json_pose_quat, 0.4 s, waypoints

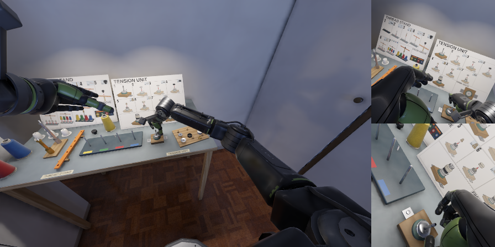R 624 -28 57, -1 -1 -100, 91 42 -1, 25, tips 16 19 106, 16 75 107, 6 43 74, -10 39 64, -21 39 58. L 464 104 349, 35 -66 -66, -87 -50 4, 96, tips 15 12 123, 21 -106 124, 4 -106 125, -13 -107 122, -28 -104 102. Camera 105 -26 521, 73 -24 -63, -31 -95 0
{"right": {"position": [0.624, -0.028, 0.057], "rotation": [0.002, -0.539, -0.842, 0.005], "gripper": 0.025, "thumb": [0.016, 0.019, 0.106], "index": [0.016, 0.075, 0.107], "middle": [0.006, 0.043, 0.074], "ring": [-0.010, 0.039, 0.064], "little": [-0.021, 0.039, 0.058]}, "left": {"position": [0.464, 0.104, 0.349], "rotation": [0.223, 0.794, -0.450, 0.344], "gripper": 0.096, "thumb": [0.015, 0.012, 0.123], "index": [0.021, -0.106, 0.124], "middle": [0.004, -0.106, 0.125], "ring": [-0.013, -0.107, 0.122], "little": [-0.028, -0.104, 0.102]}}

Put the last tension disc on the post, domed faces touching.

{"right": {"position": [0.609, -0.057, 0.097], "rotation": [-0.041, -0.517, -0.852, -0.072], "index": [0.016, 0.075, 0.108], "middle": [0.006, 0.043, 0.075], "ring": [-0.010, 0.040, 0.065], "little": [-0.021, 0.039, 0.059]}, "left": {"rotation": [0.222, 0.794, -0.450, 0.344]}}
